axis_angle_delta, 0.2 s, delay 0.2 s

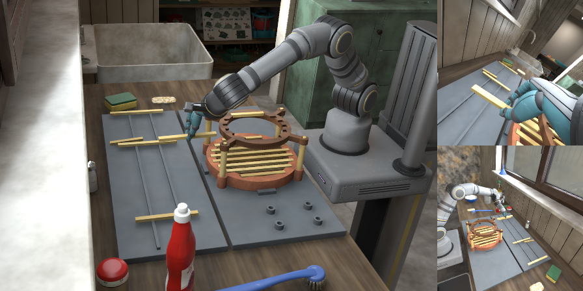R 555 78 165, 28 -7 -96, 0 -100 7, 2, tips 12 29 105, 13 50 105, 5 37 56. Base. Camera 793 1138 779, -25 -82 -51, -97 25 6

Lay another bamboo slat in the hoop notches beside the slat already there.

position: -8.5 -3.9 3.8; rotation: -0.99 0.02 -0.12 3.9; gripper: 0.0; thumb: 0.0 0.6 -0.2; index: 0.1 -0.6 -0.2; middle: 0.0 0.0 0.0
base: 0.0 0.0 0.0
